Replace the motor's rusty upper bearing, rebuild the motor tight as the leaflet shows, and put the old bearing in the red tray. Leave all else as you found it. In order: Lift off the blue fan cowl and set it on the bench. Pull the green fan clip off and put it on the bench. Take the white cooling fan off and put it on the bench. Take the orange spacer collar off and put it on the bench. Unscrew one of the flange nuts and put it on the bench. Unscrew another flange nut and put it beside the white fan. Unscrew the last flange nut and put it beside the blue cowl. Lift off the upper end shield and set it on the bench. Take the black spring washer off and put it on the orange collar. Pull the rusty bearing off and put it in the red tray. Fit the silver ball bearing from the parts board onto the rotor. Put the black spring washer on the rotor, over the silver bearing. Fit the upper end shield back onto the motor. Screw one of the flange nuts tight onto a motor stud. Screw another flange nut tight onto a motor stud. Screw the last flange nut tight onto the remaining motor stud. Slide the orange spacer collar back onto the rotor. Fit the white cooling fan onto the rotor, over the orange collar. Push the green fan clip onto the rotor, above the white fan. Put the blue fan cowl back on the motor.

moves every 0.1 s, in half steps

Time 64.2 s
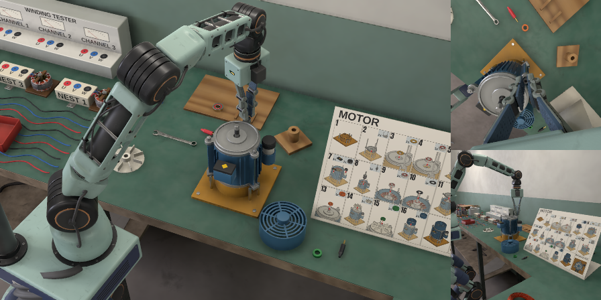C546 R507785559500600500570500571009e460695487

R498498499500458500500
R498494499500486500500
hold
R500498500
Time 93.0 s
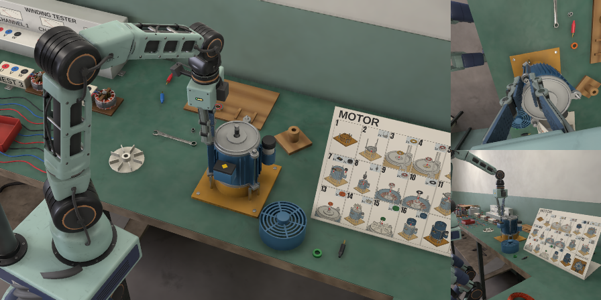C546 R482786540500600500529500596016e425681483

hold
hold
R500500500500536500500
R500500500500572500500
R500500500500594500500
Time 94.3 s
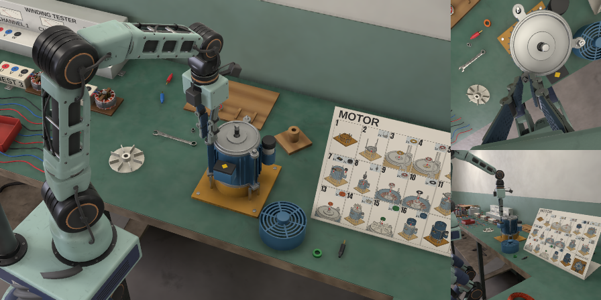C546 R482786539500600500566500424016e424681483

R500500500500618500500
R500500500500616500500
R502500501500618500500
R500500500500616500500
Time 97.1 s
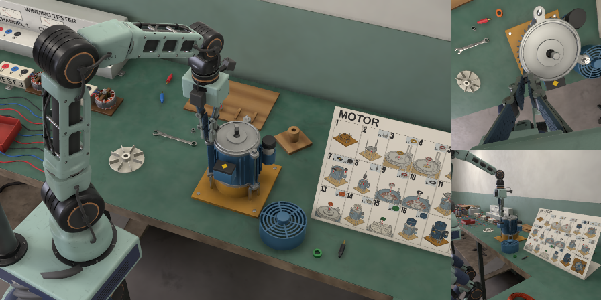C546 R482786540500600501594500466009e424681484

R499500497500384500500
R499500497500384500500
R499500497500382500500
R499500497500382500500
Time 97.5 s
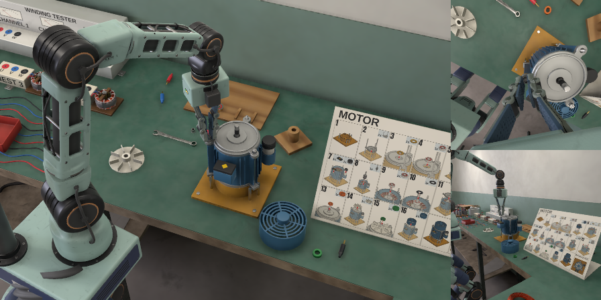C546 R482786540500600500586500552009e424681483

R501500498500384500500
R501500498500398500500
R501500498500416500510
R501500498500452500507
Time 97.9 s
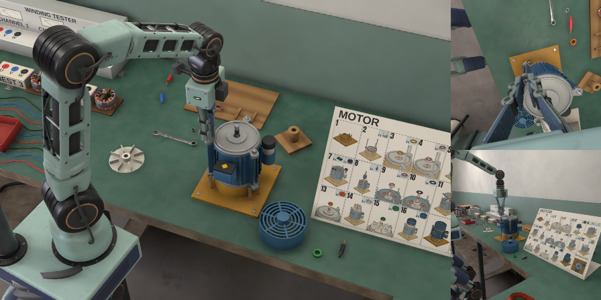C546 R482785540500600500532500595015e424681483

R501500498500484500500
hold
R500500500500506500500
R500500500500536500500
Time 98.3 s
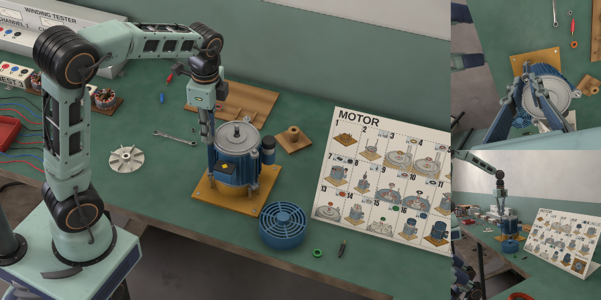C546 R482785539500600500535500594016e424681483

R500500500500568500500
R500500500500594500500
R500500500500612500500e505500496
R500500500500616500500
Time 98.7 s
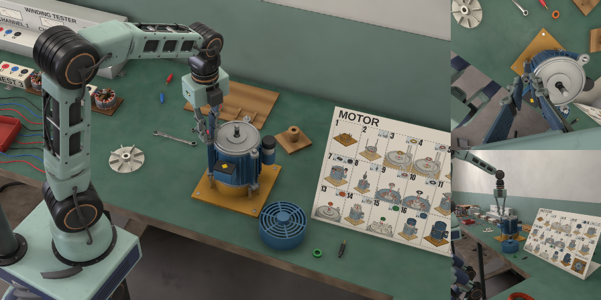C546 R482785539500600500589500547016e425681483

R500500500500616500500
R499500502500618500500
R500500500500618500500
R500500500500620500500
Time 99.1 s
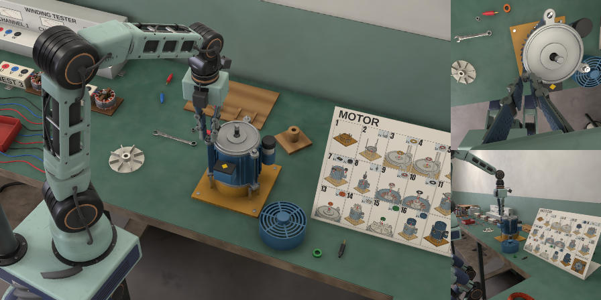C546 R482785539500600501592500460016e424681483

R499500502500618500500
R500500500500616500500
R500500500500618500500
R500500500500618500500
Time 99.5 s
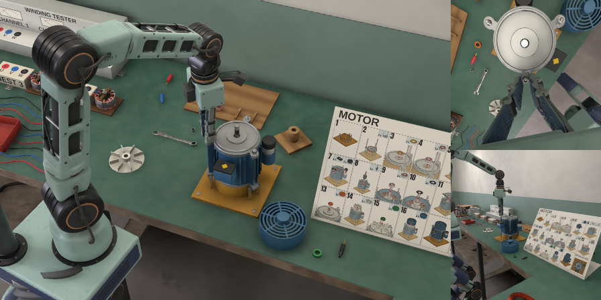C546 R482785540500600500526500404016e424681483

R500500500500618500500
R501500498500616500500
R500500500500618500500
R500500500500618500500
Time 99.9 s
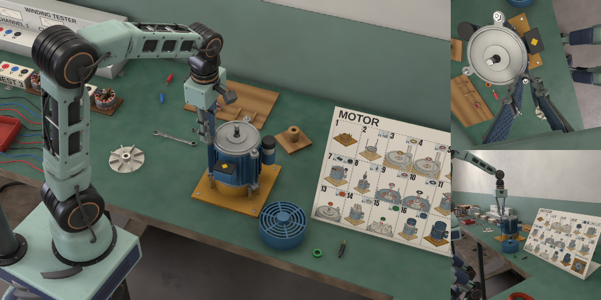C546 R482785540500600500442500419016e424681483

R500500500500616500500
R500500500500602500500
R500500500500584500484
R500500500500548500500
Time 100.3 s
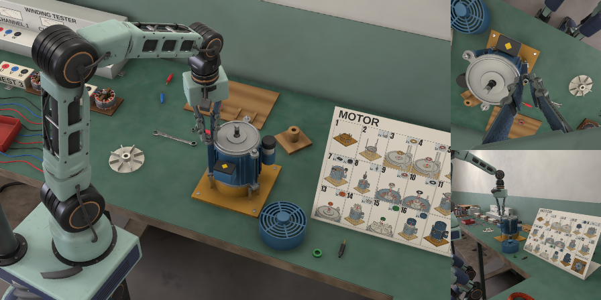C546 R482785540500600500403500475012e424681484

R500500500500516500500
hold
hold
hold
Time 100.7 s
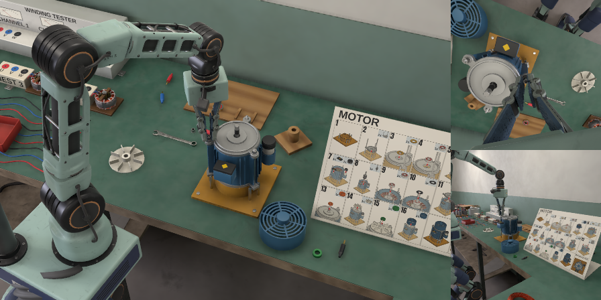C546 R482785540500600500402500478009e424681484

hold
hold
R500500500500466500500
R500500500500428500500
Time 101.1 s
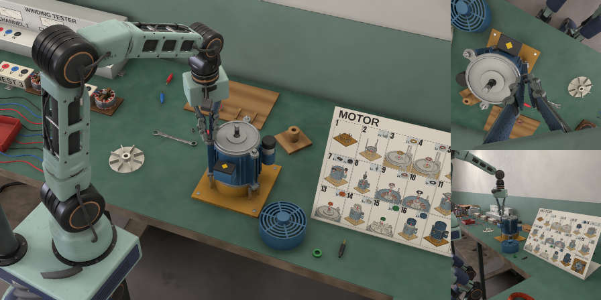C546 R482785540500600500408500461009e424681484

R500500500500402500500
R500500500500390500500
R498500499502386501500
R498500499502384501500
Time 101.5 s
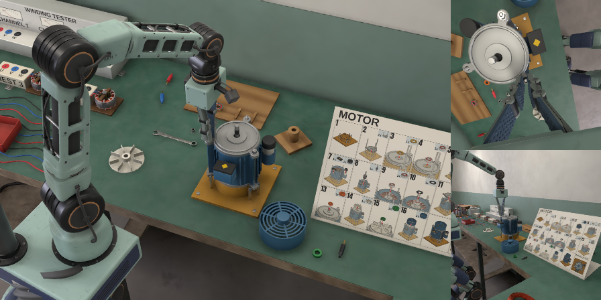C546 R483785540500600501467501406009e424681484

R498500499500382500500
R498500499500382500500
R498500499500384500500
R498500499500382500500
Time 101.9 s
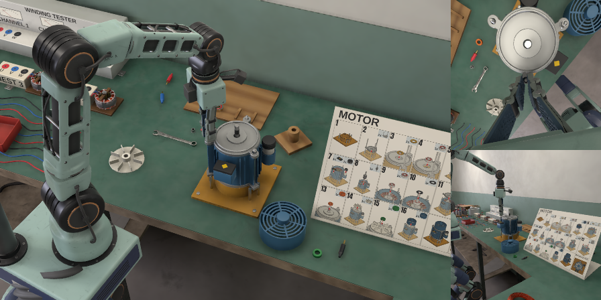C546 R483785540500600501552501415009e424681483

R498500499500384500500
R499500497500382500500
R499500497500382500500
R499500497500384500500
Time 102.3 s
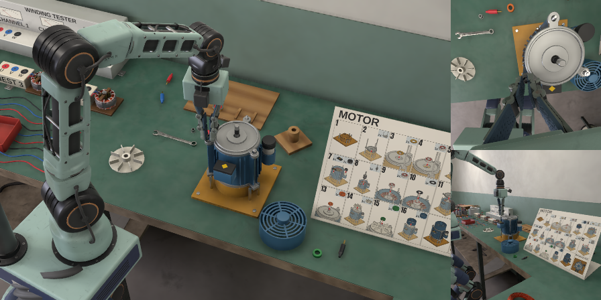C546 R482785540500600501599500488009e424681483

R499500497500382500500
R499500497500382500500
R499500497500384500500
R501500498500386500500
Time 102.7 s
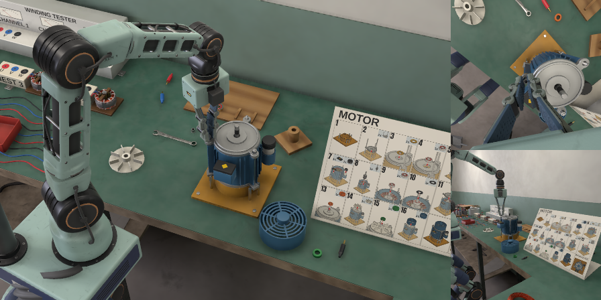C546 R482785540500600501572500569009e424681483

R501500498500398500500
R501500498500416500510
R501500498501450498507
hold
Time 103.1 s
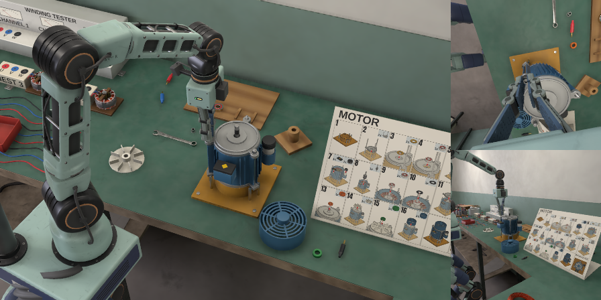C546 R482785540500600501529499596009e424681483

hold
hold
hold
hold
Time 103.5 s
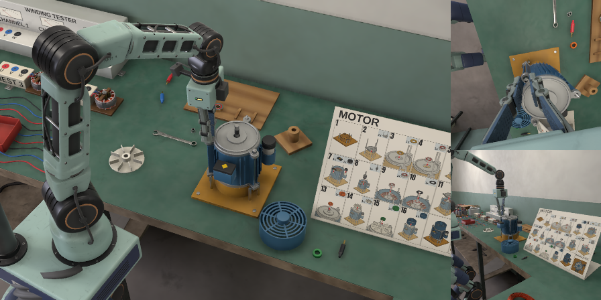C546 R482785539500600501530499596016e424681483

hold
R500500500500506500500
R500500500500532500500
R500500500500564500500
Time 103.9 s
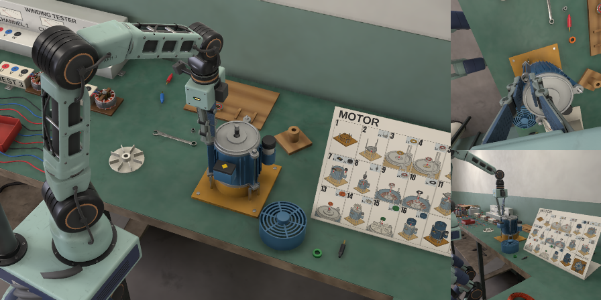C546 R482785540500600501546499589016e424681483

R500500500500590500500
R500500500499606502500
R500500500499610502500
R500500500500612500500
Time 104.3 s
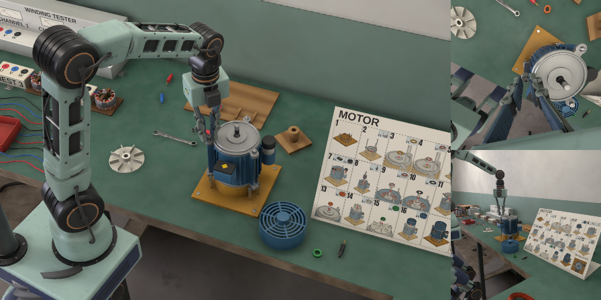C546 R482785540500600500595500530016e424681483

R500500500500612500500
R500500500500612500500
R500500500500612500500
R500500500500610500500
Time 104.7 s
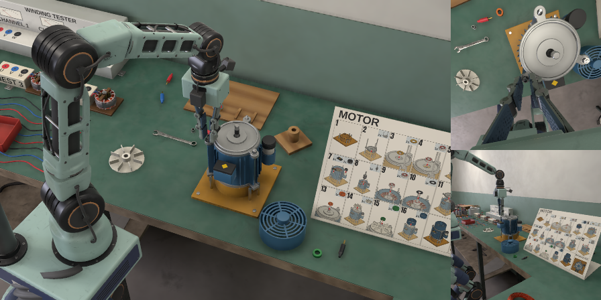C546 R482785539500600501586500449016e424681483

R500500500500610500500
R500500500500614500500
R500500500500612500500
R500500500500608500500
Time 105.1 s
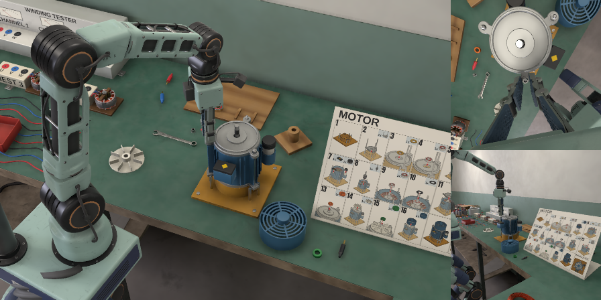C546 R482785539500600500518500402016e424681484

R500500500500598500500
R500500500500578500484
R500500500500546500500
R500500500500516500500
